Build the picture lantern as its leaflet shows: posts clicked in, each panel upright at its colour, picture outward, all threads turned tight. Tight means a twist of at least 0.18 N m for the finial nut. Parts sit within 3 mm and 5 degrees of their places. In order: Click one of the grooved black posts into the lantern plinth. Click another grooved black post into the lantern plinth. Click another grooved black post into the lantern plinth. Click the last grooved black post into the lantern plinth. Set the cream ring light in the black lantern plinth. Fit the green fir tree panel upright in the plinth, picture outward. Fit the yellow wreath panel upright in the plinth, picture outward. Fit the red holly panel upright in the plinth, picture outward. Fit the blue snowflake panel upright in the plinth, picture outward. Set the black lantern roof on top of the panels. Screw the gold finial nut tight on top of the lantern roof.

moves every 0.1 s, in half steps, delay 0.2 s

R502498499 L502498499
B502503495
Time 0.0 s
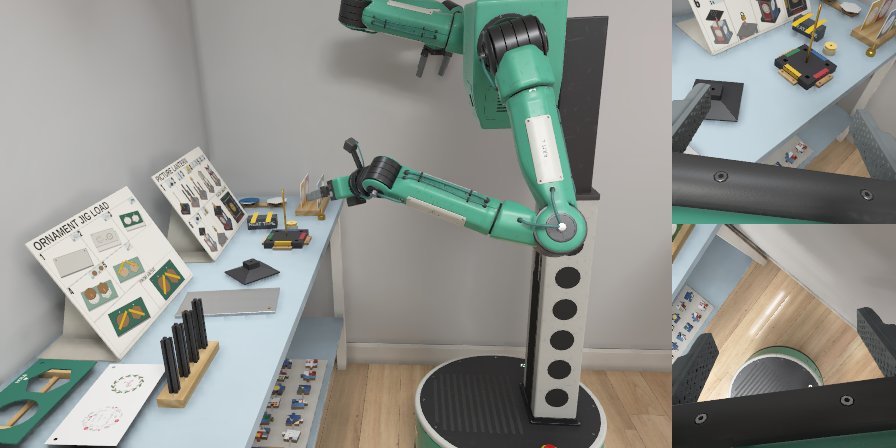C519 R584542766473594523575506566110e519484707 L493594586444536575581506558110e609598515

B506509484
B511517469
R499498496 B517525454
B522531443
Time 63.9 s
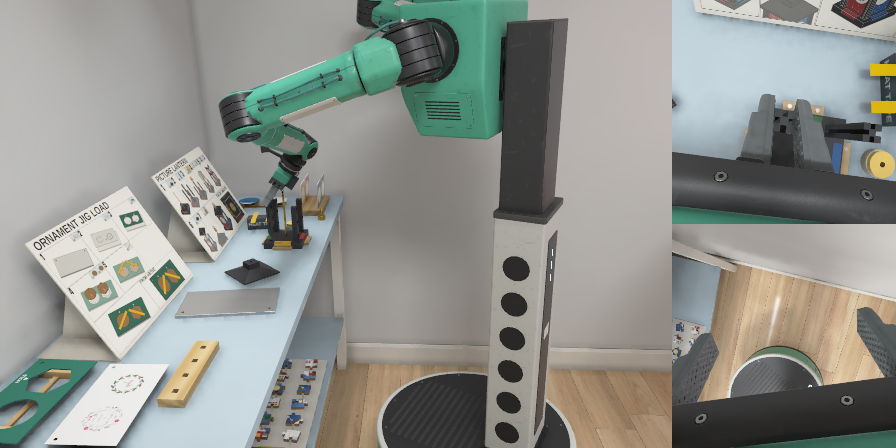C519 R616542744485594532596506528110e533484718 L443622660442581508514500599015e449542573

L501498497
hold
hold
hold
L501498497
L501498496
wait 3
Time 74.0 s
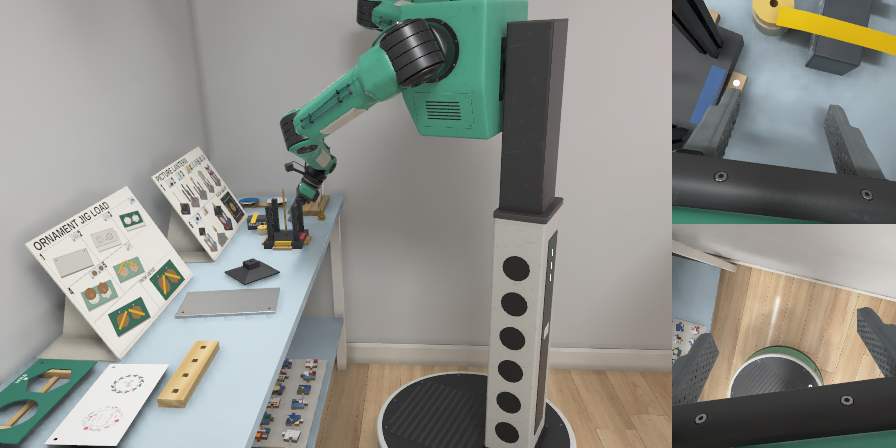C519 R616542744485594532596506528110e533484718 L457643697445584496493500600067e477557614

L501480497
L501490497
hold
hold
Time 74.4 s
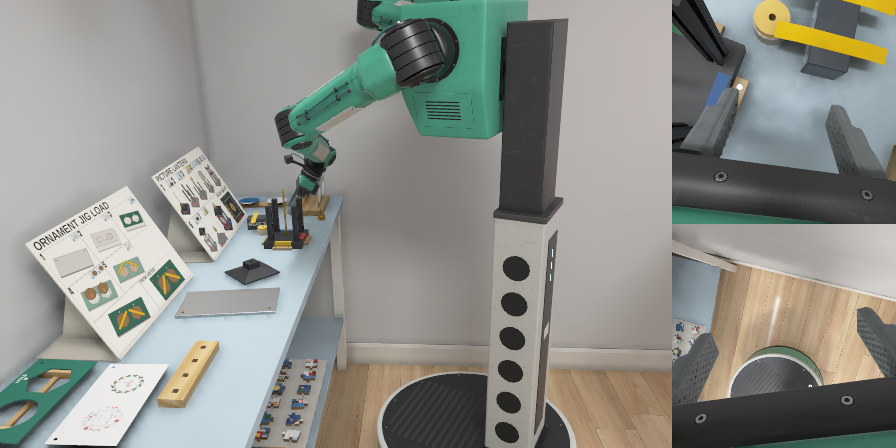C519 R616542744485594532596506528110e533484718 L457638697445584496493500600070e475556613

hold
L497478511506504500500
L489458526513508502497
L480444542520514504500
L475442554525520507500
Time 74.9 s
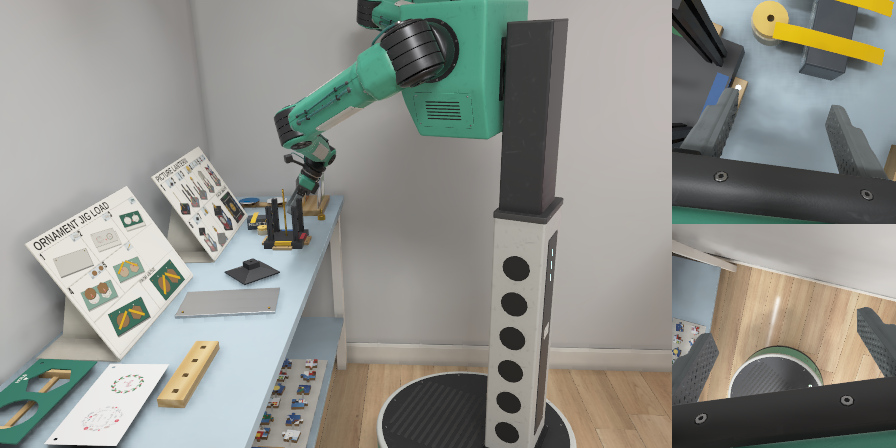C519 R616542744485594532596506528110e533484718 L457637698445584498494498600070e474555613

L472442559528524508500
L473446554526524509500
L474448550526524509500
L477448547526526511497e482478489
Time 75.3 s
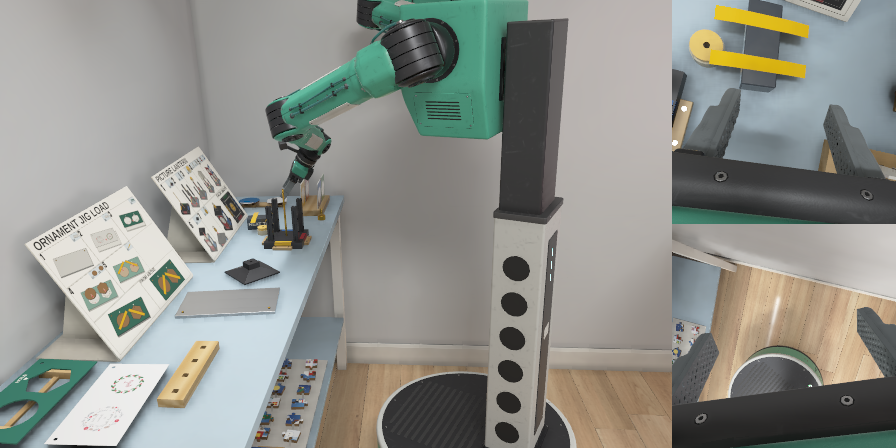C519 R616542744485594532596506528110e533484718 L450623711443579523510479597067e468548610

L478448543524526511500
L481448541524528511500
L485450538523528512500
L485450532521528512500
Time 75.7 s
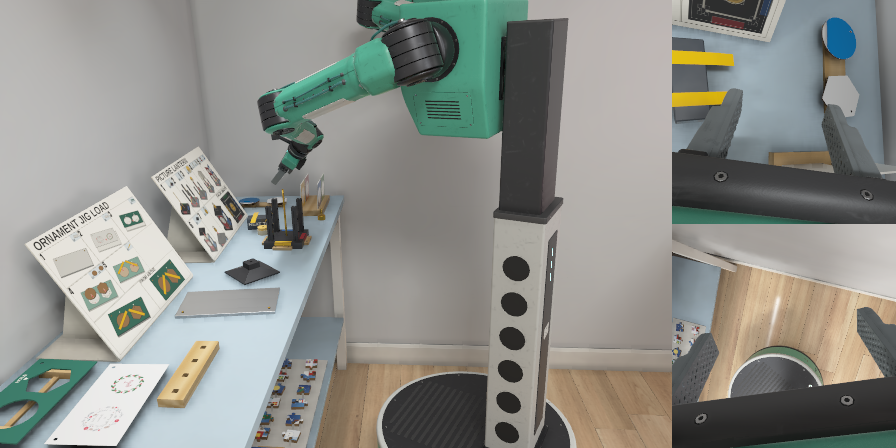C519 R616542744485594532596506528110e533484718 L445612722444568548531463588064e464543607

L488448529521530512500
L491450524519528515500
L493452519517528516500
L496454514517530514497
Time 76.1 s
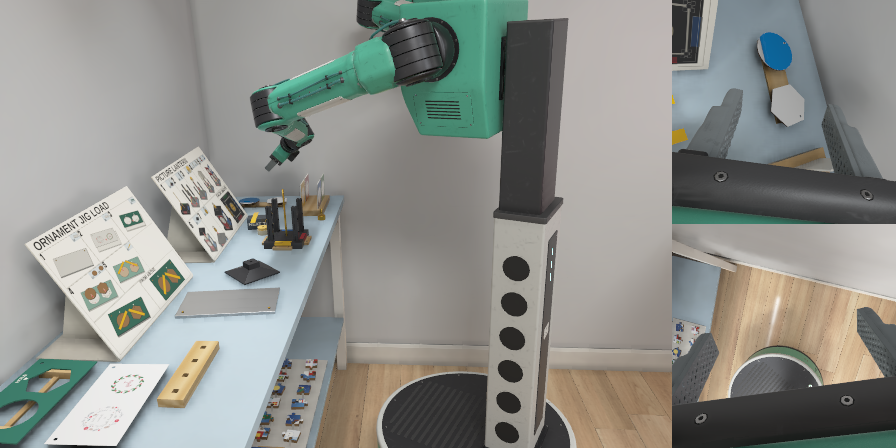C519 R616542744485594532596506528110e533484718 L442603729450555567550455574064e461541604

L497456509515532516497
L499460503514530517500
L501462497512530517500
L502466493512532517500
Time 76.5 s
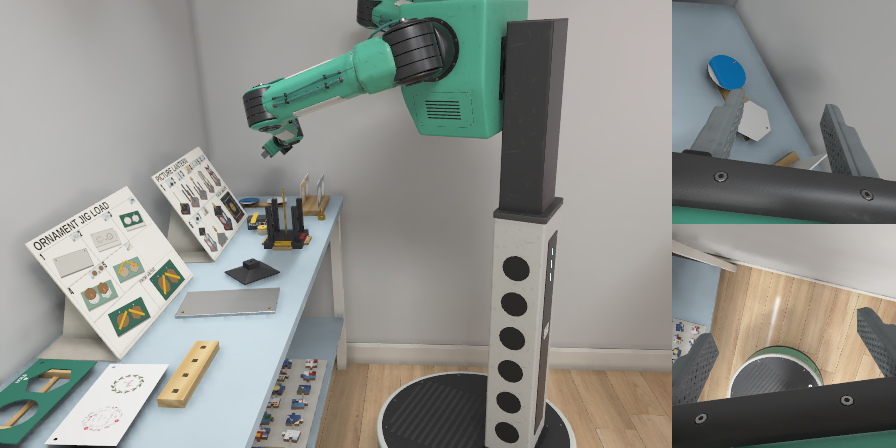C519 R616542744485594532596506528110e533484718 L441593733462541583570455555061e457540598

L503472489510532518500
L503476482507530517500
L503480476505532517500
L503486470504532520497
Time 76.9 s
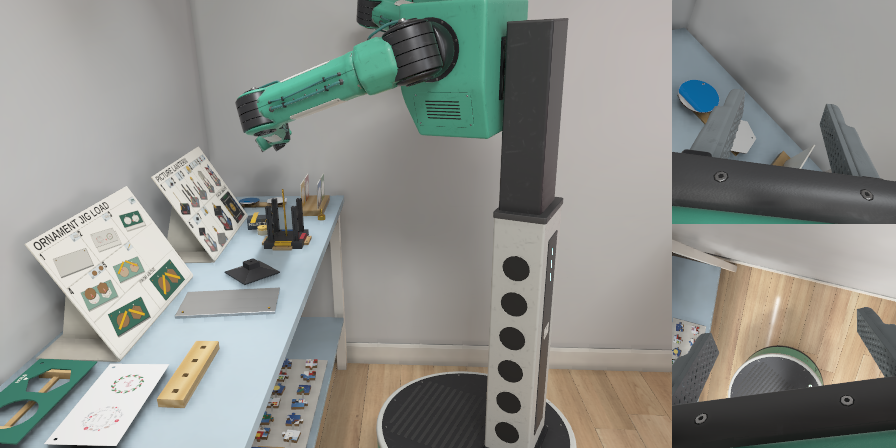C519 R616542744485594532596506528110e533484718 L441586732478530593586462533061e455542591

L500494460502532520500
L498500454500532519500
L496504447497530518500
L494512439495530518500
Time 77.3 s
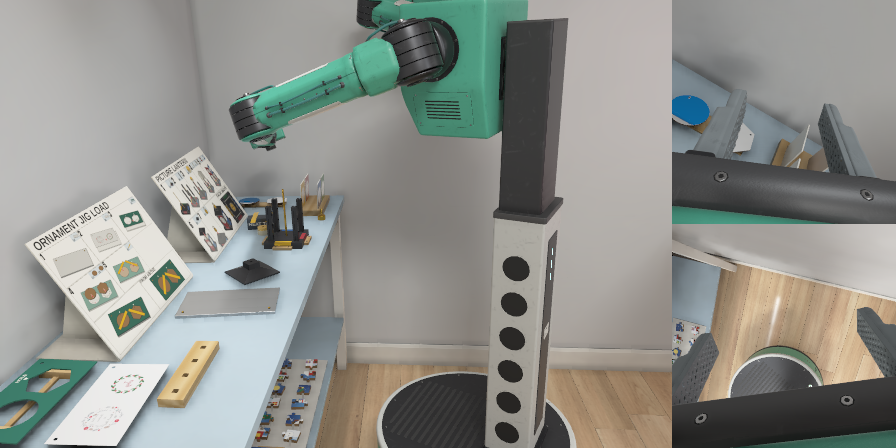C519 R616542744485594532596506528110e533484718 L441584726497525597596475509058e452544583

L488520428493532519500
L484526421489530518500
L477532413487528519500
L475536407486526517497
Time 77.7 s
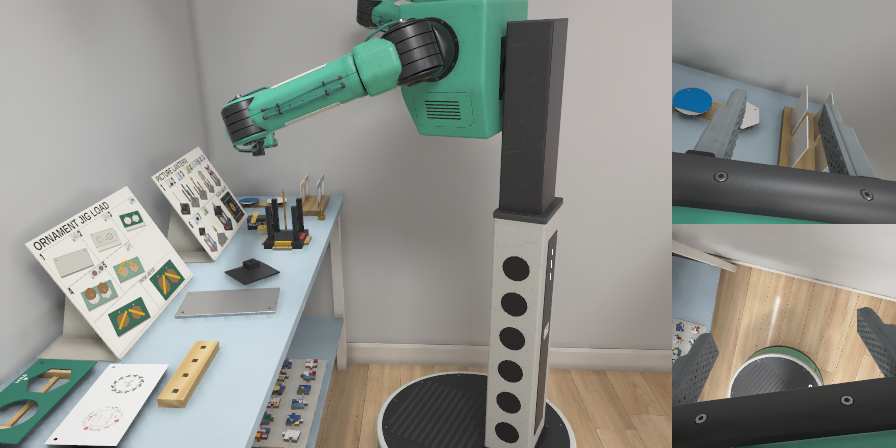C519 R616542744485594532596506528110e533484718 L439588710518531593598490484058e449543570

L475534412487520512500
L476528422486516509500
L480524437487512506500
L485518452491508505500e496488487
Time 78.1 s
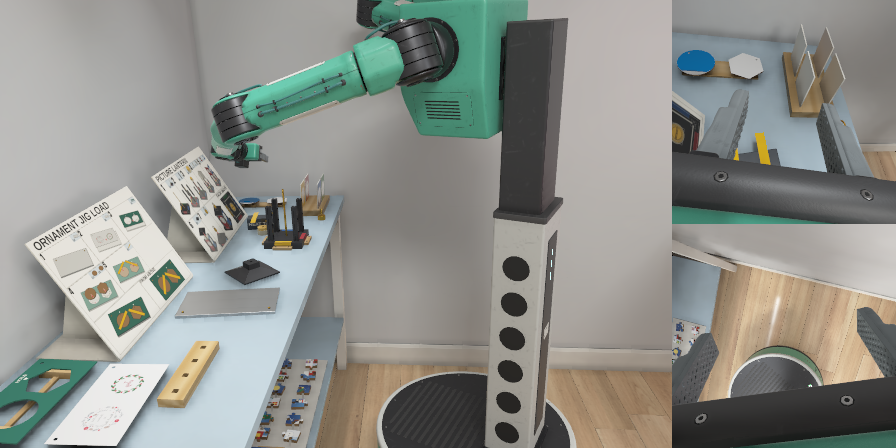C519 R616542744485594532596506528110e533484718 L433596691530543585595499468055e447540560

L491510471495504504500
L495502485
L500500492498502501500
L500500494
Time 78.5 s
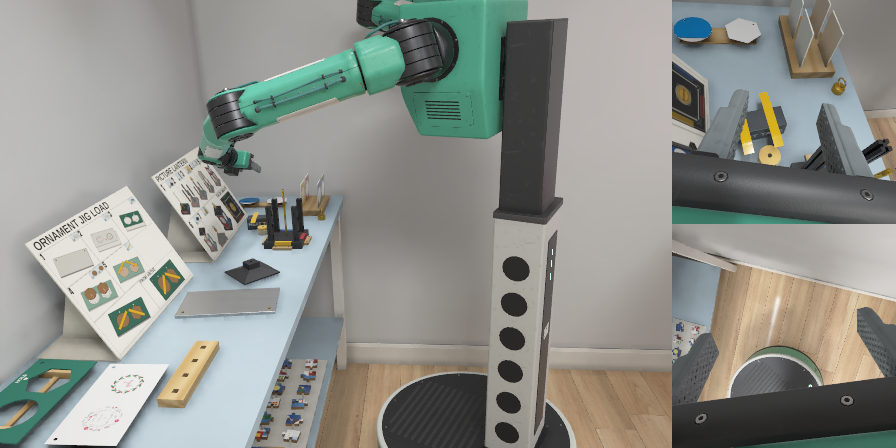C519 R616542744485594532596506528110e533484718 L430599682532549581593500463055e446538557

L500500494
L500502494
L501500496
hold
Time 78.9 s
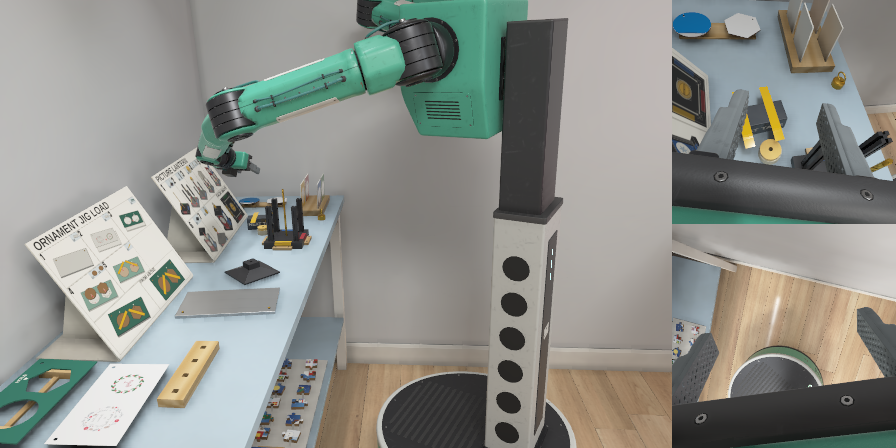C519 R616542744485594532596506528110e533484718 L429600681533550580592500462055e446538556

hold
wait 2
R502502499 L501500497
R502510499e494516494 L501510497e500512506
R503522497e494528494 L504522499e500524506
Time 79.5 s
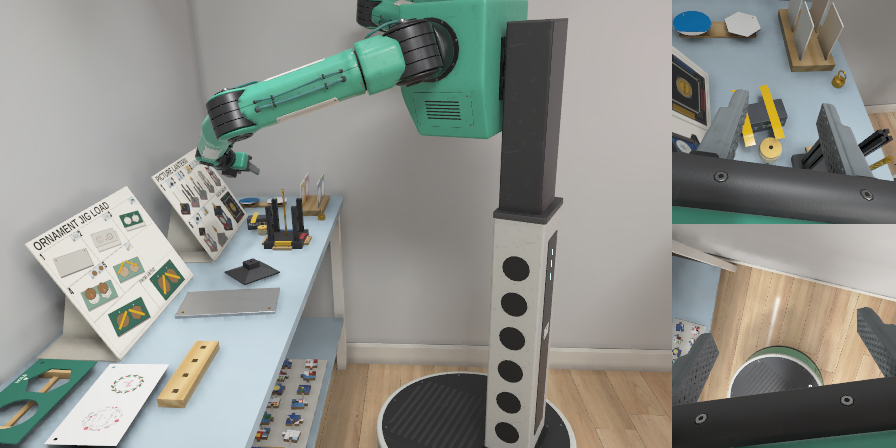C519 R616543744485594532596506528110e533484718 L429600681533550580592500462055e446538556

R501534497e494540494 L504534499e500538506
R502544499e494546495 L502542499e502546508
R502548499e494548495 L502546499e503548510
R502546499e494548495 L502544499e502548508
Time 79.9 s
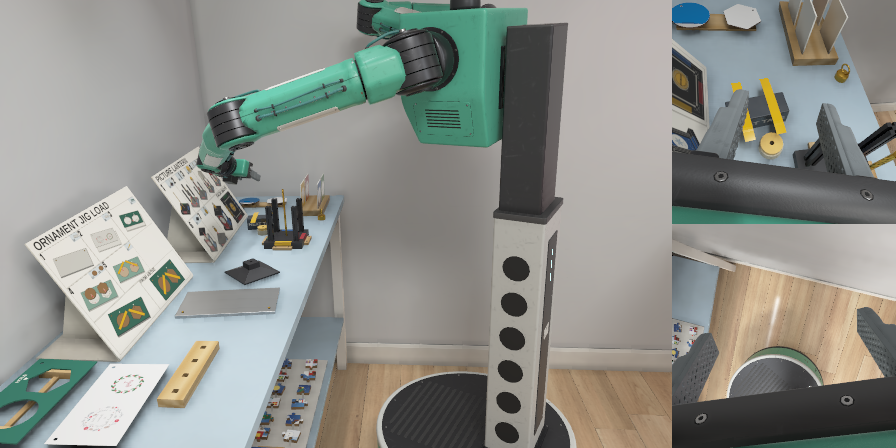C519 R616550744485594532596506528110e533492718 L429608681533550580592500462055e446545557

R503540497e494546495 L501540497e502546506
R503536497e494544495 L501536497e502542506
R502536499e494540494 L501534497e500538506
R502538499e494540494 L502536499e500540506
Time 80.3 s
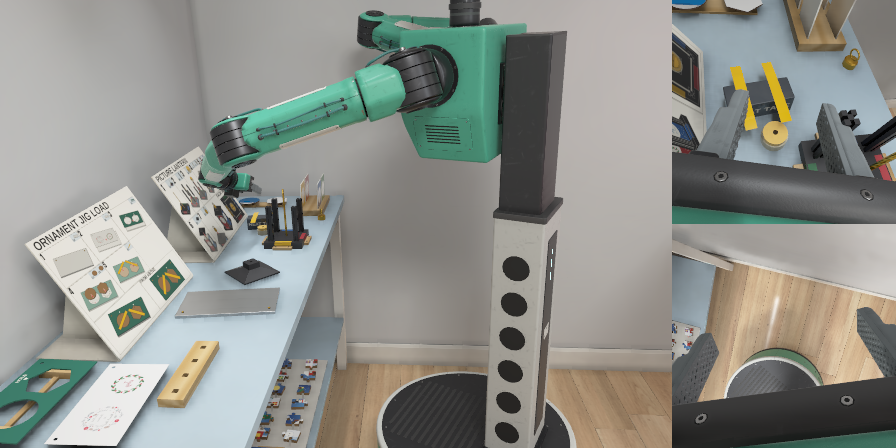C519 R616559744485594532596506528110e533499719 L429617681533550580592500462055e446553557

R501538497e494542494 L502536499e500542506
R501534497e494542494 L504534499e500542506
R502532499e494540494 L502532499e500540506
R504536499e494542495 L502536499e500542506
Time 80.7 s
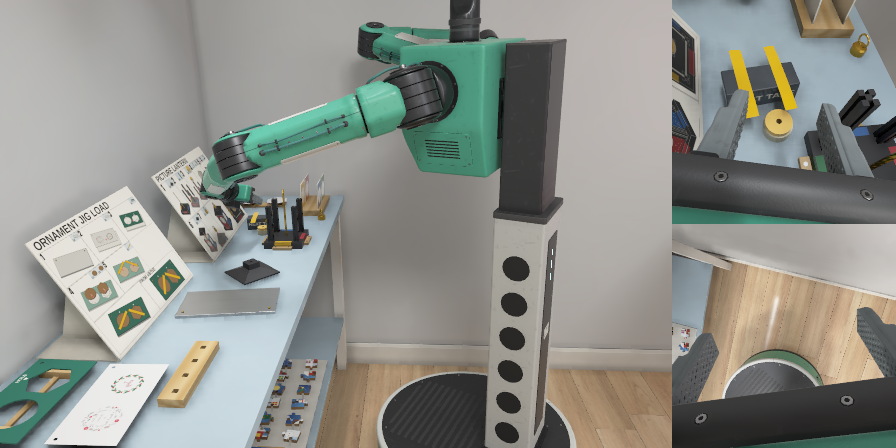C519 R616569744485594532596506528110e533510719 L429626681533550580592500462055e446563557

R504540499e494546495 L502540499e502544506
R502540499e494546494 L502538499e502544506
R501536497e494542494 L501534497e499540504
R501530497e495538491 L501528497e499536503
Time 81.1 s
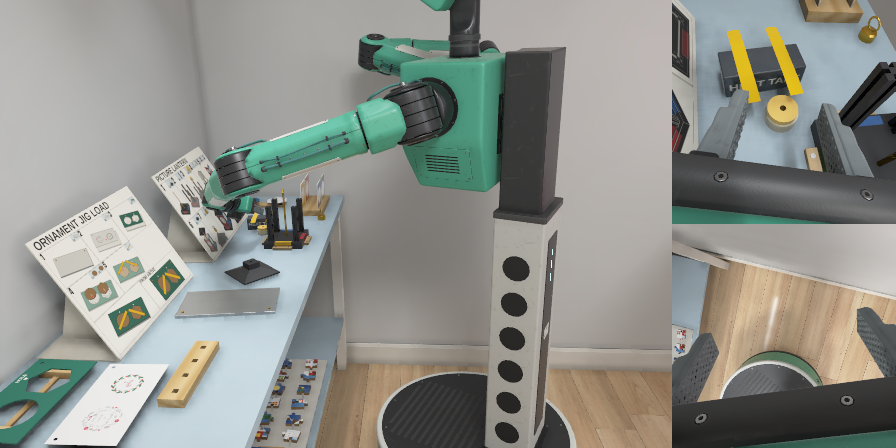C519 R616576744485594532596506528110e533516719 L429634681533550580592500462055e446570557

R502518499e495528491 L501516497e499526503
L501506497e499514504
hold
hold
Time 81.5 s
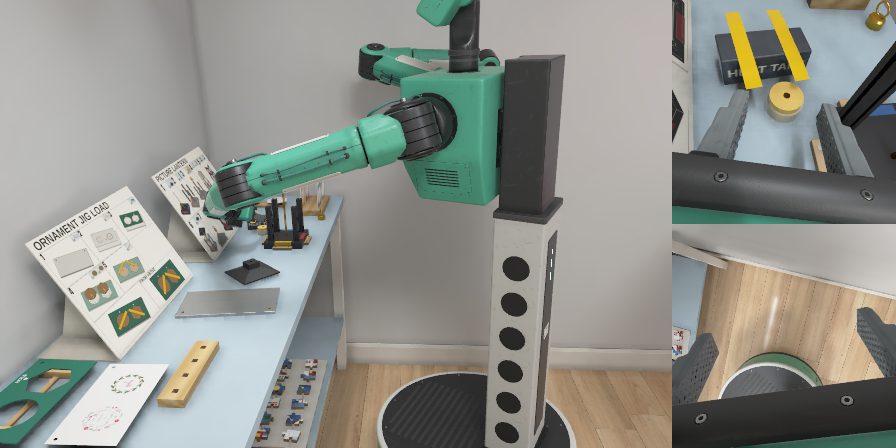C519 R616582744485594532596506528110e533524718 L429639681533550580592500462055e446577556

hold
L502500499
L504504501500500500496
L508518504
L511534507498500501495
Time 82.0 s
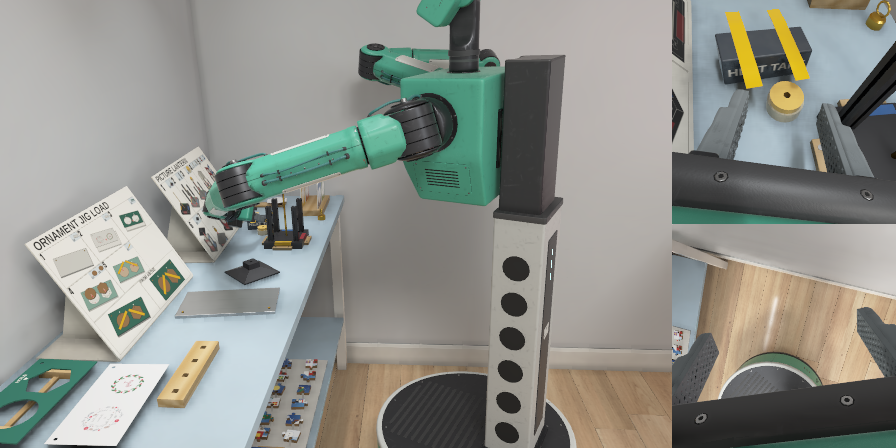C519 R616582744485594532596506528110e533524718 L430640681533550580592500462053e446577557

L514540512
L515536516
L514526519
L513516521
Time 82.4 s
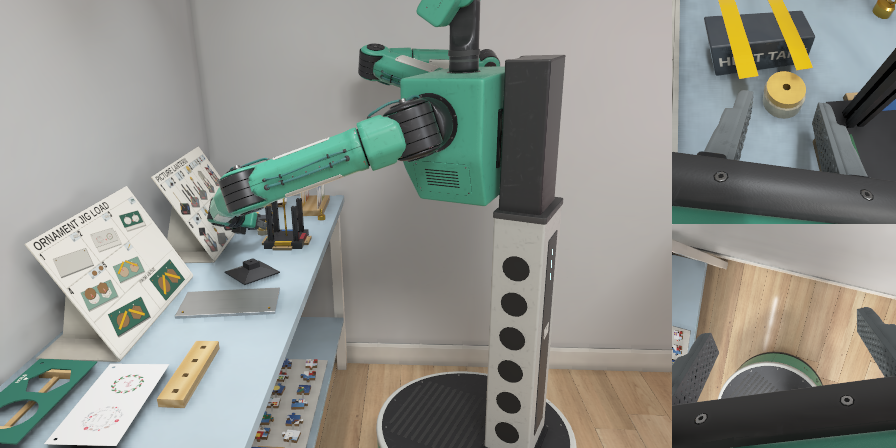C519 R616582744485594532596506528110e533524718 L432647683533550580592500462048e447581559

L512512524
L512510524
L508506519501500502500
L508504512
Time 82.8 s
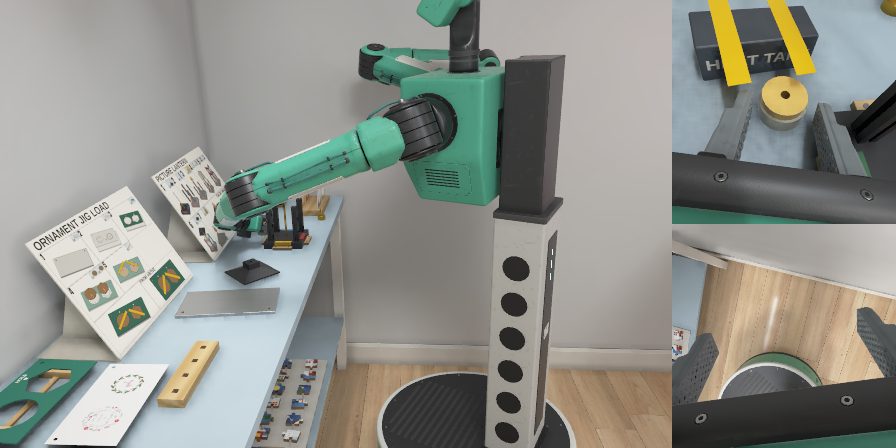C519 R616582744485594532596506528110e533524718 L434652689533550580592500462048e449585566

hold
hold
L502498499500500500460
L502498499500500500460
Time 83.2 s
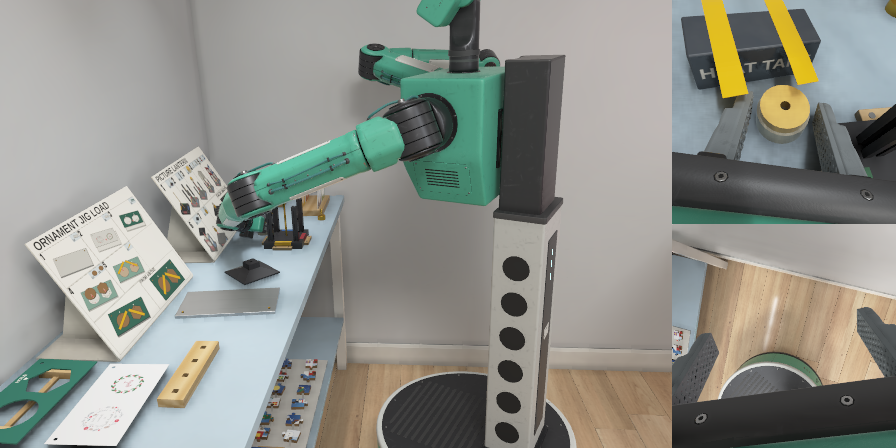C519 R616582744485594532596506528110e533524718 L435653690533550580592500462048e449586567

L502498499500500500460
L501498497500500500490
L501498497500500500490
L501498497500500500490
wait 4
L495492485
L489484470
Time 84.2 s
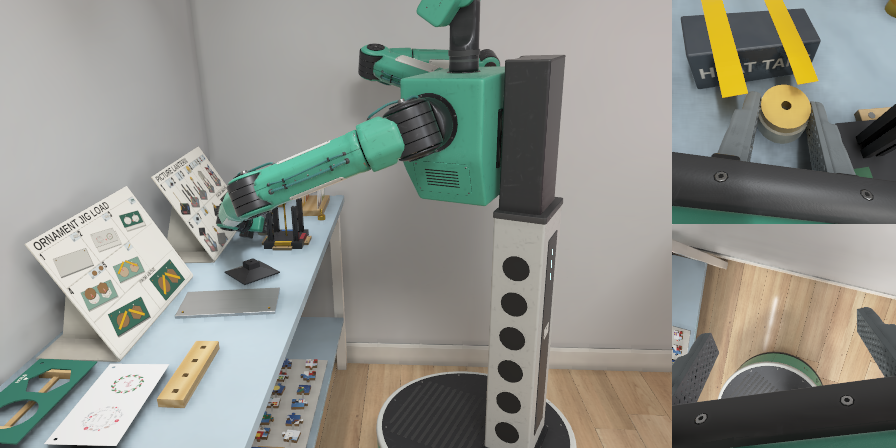C519 R616582744485594532596506528110e533524718 L435653690533550580592500462036e449586567

L486470462500502500500
L489458466502506499500
L493434479500510500500
L500410494500514500500e485446498
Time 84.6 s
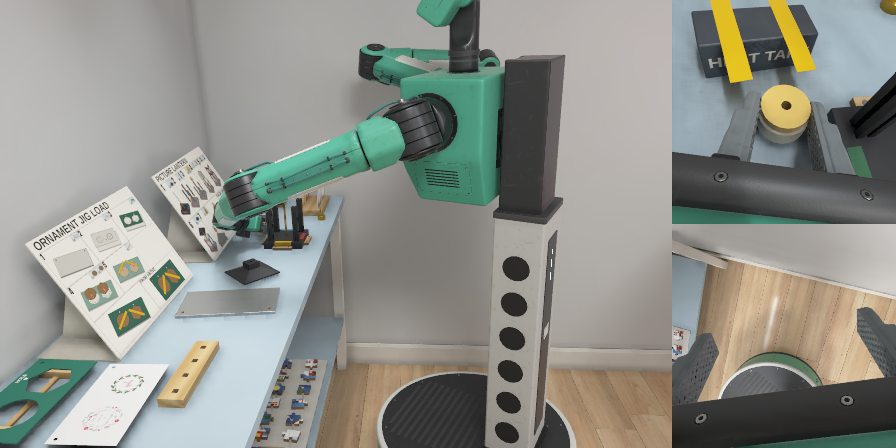C519 R616582744485594532596506528110e533524718 L433649685533551580592500461036e448584562

L502398499500516500500e484440509
L502396499500516500500
L501396497500518500500
L505396496500518500500
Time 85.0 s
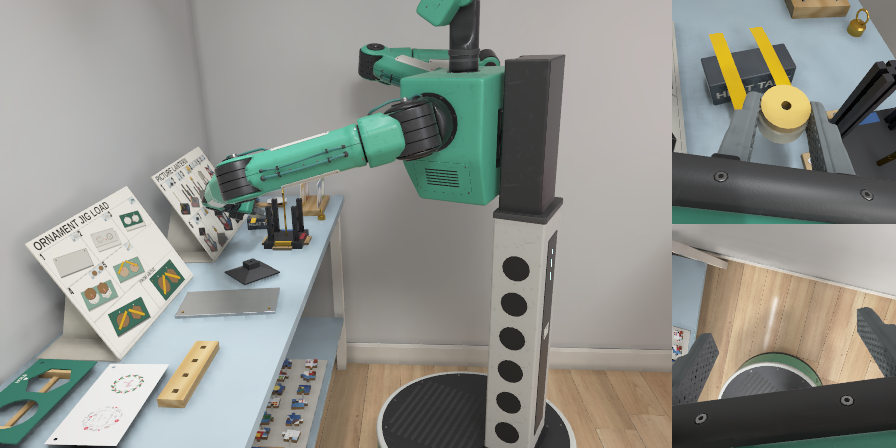C519 R616582744485594532596506528110e533524718 L432629683542550576587500452036e444570560

R501498497 L518404490500520500500
L535414479500522500500e494454495
L556440466500522500500
L573466459500524500500
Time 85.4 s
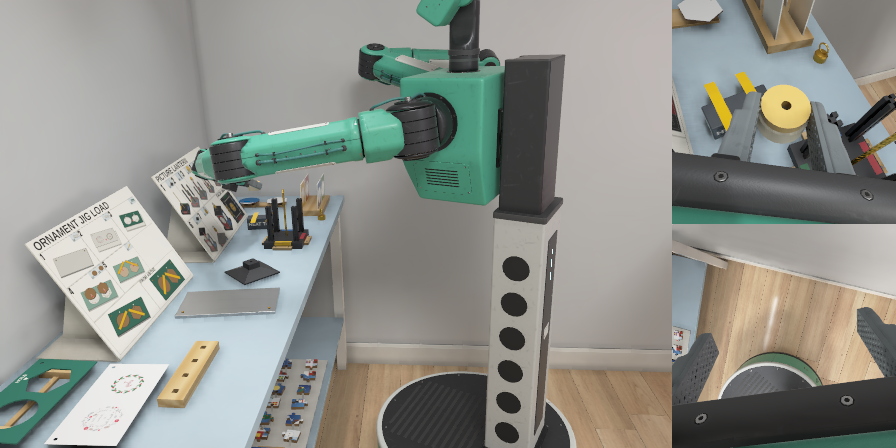C519 R616582744485594532596506528110e533524718 L434608681552551569580500439036e443559559

L574486456500522500500
L571496459500520500500
L558510465499516498500
L540522475499510498500e500508494
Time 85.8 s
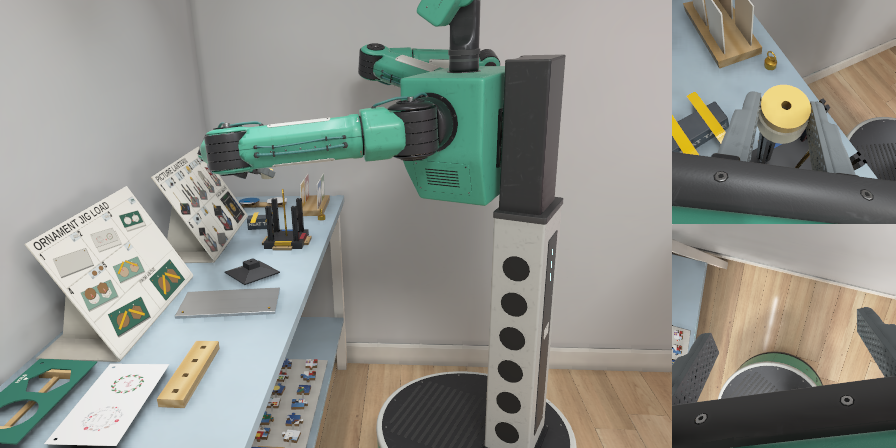C519 R616582744485594532596506528110e533524718 L449601673562551559569501427036e442556551

L521522487
L507516496500502500500
L504508499
hold
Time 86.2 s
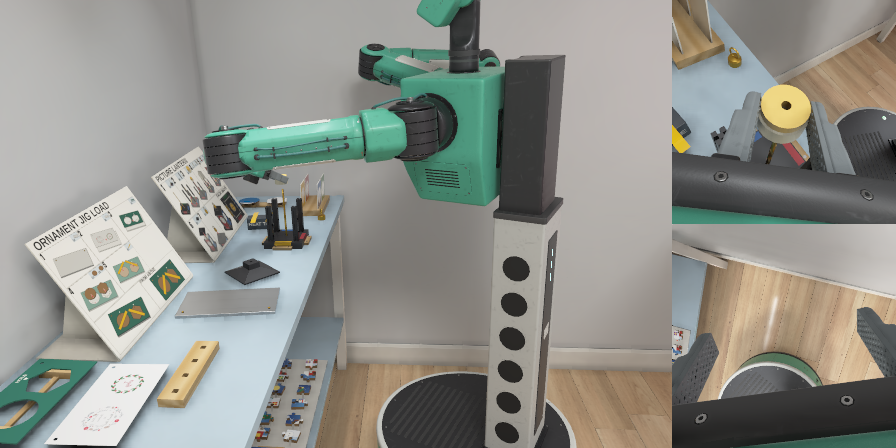C519 R616582744485594532596506528110e533524718 L456605668567551555564500423036e442558549

hold
hold
L502506499
L501514502
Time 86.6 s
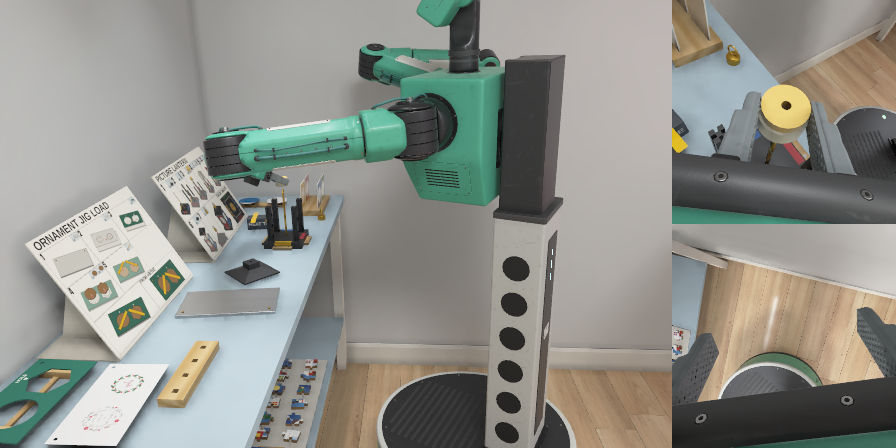C519 R616582744485594532596506528110e533524718 L457606668567551555563500423036e442558549

L501514502
L502508499
L503506497
L503508497
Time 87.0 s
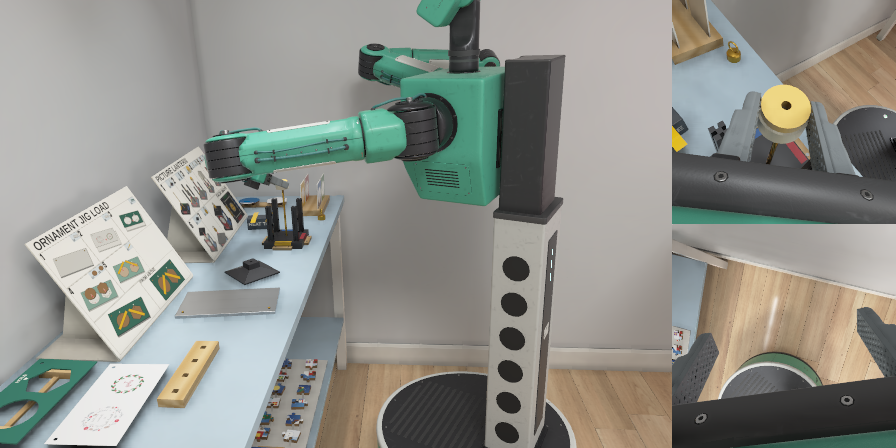C519 R616582744485594532596506528110e533524718 L456609669567551555563500423036e443560550

L502510499
L500506500
hold
hold
